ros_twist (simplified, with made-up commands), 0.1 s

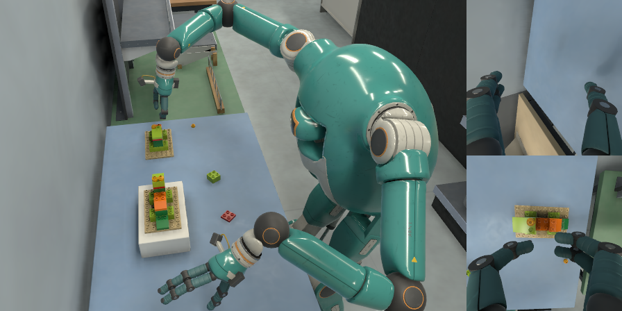R 496 -374 131, 20 -8 -98, -6 -100 7, 29, tips 0 -24 130, 12 23 131, -12 22 131. L 568 325 106, 76 1 -65, -65 -10 -76, 126, tips 0 75 145, 12 -74 147, -12 -74 147. Base. Camera 642 837 907, -25 -74 -63, -95 32 0

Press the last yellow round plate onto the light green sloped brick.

right_twist: {linear: {x: -0.122, y: -0.073, z: 0.002}, angular: {x: -0.27, y: -0.92, z: -1.13}}
right_gripper: {position: 0.030}
right_thumb: {thumb_x: 0.000, thumb_y: 0.000, thumb_z: 0.000}
right_index: {index_x: 0.000, index_y: 0.000, index_z: 0.000}
right_middle: {middle_x: 0.000, middle_y: 0.000, middle_z: 0.000}
left_twist: {linear: {x: 0.000, y: 0.000, z: 0.000}, angular: {x: 0.00, y: 0.00, z: 0.00}}
left_gripper: {position: 0.126}
left_thumb: {thumb_x: 0.000, thumb_y: 0.000, thumb_z: 0.000}
left_index: {index_x: 0.000, index_y: 0.000, index_z: 0.000}
left_middle: {middle_x: 0.000, middle_y: 0.000, middle_z: 0.000}
cmd_vel: {linear: {x: 0.000, y: 0.000}, angular: {z: 0.00}}
